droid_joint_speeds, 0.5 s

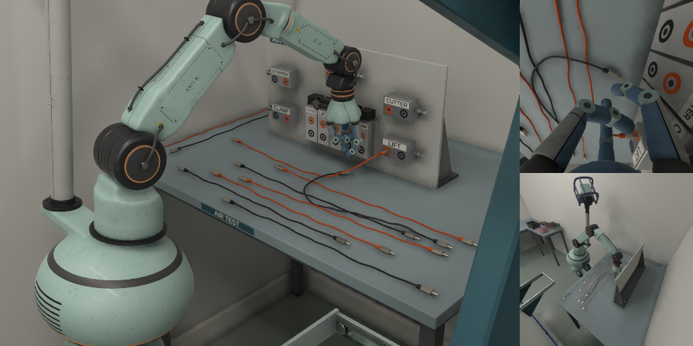R joints 6 35 79 0 55 20, 571 -62 80, 3 -2 -100, 90 -43 4, 25, tips 0 29 102, 15 8 146, -14 8 146. Torso joints 249. Base. Camera -644 -1115 778, 59 68 -43, 74 -67 -4

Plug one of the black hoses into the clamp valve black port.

[-0.04, 0.07, 0.10, 0.00, -0.16, -0.09, 0.82, 0.000, 0.000, 0.000, 0.000, 0.000, 0.000, 0.000, 0.000, 0.000, 0.000, 0.000, 0.000, 0.000]
